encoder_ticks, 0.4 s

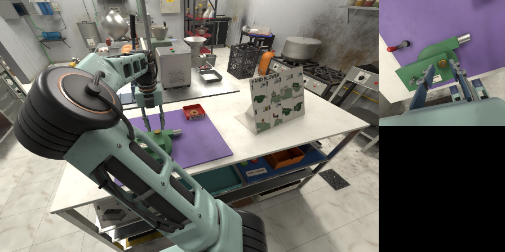R joints -58 44 -75 91 43 78 164, 526 94 144, 0 -1 -100, -10 -99 1, 46. Torso joints 305. Base. Camera 0 109 589, 71 -24 -66, -31 -95 0
1389,2554,1200,3085,2540,2940,3916,46,305,0,0,2048

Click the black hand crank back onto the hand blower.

1431,2559,1264,2992,2515,2968,3793,45,305,0,0,2048
